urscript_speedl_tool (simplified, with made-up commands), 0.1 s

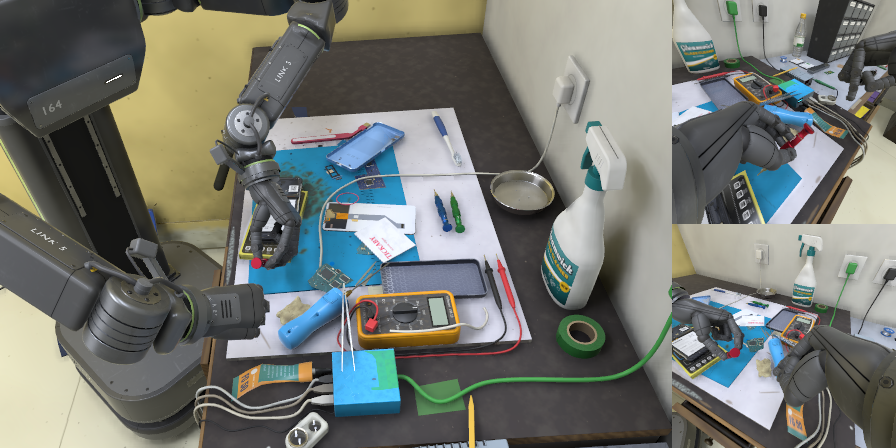R -149 594 474, -7 82 57, 99 0 13, 0, tips 18 36 68, 15 37 103, 5 36 63, -8 34 55, -18 32 50. L -138 637 591, -34 71 -61, -92 -11 38, 8, tips 13 -31 104, 20 -50 105, 5 -52 105, -9 -36 47, -19 -35 43. Camera 707, -3 69 72, 100 5 0

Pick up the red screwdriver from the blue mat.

right: speedl(in_tool([0.000, 0.000, 0.000, 0.00, 0.00, 0.00]), a=5)
right: rq_move(255)
right: set_thumb([0.000, 0.000, 0.000])
right: set_index([0.000, 0.000, 0.000])
right: set_middle([0.000, 0.000, 0.000])
right: set_ring([0.000, 0.000, 0.000])
right: set_little([0.000, 0.000, 0.000])
left: speedl(in_tool([0.005, 0.006, -0.019, -0.22, 0.55, 0.29]), a=5)
left: rq_move(255)
left: set_thumb([0.000, 0.000, 0.000])
left: set_index([0.000, 0.000, 0.000])
left: set_middle([0.000, 0.000, 0.000])
left: set_ring([0.000, 0.000, 0.000])
left: set_little([0.000, 0.000, 0.000])
